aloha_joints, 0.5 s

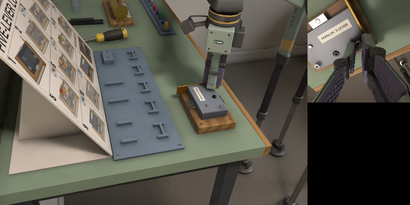R joints 49 109 -81 106 111 -93 -73, 686 57 62, 0 0 -100, -74 -67 0, 8. Torso joints 586. Camera 1123 472 467, -43 -65 -63, -85 53 3
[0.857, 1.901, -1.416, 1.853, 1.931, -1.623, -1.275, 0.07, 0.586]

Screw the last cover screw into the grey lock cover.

[0.843, 1.915, -1.441, 1.824, 1.939, -1.607, -0.102, 0.00, 0.586]
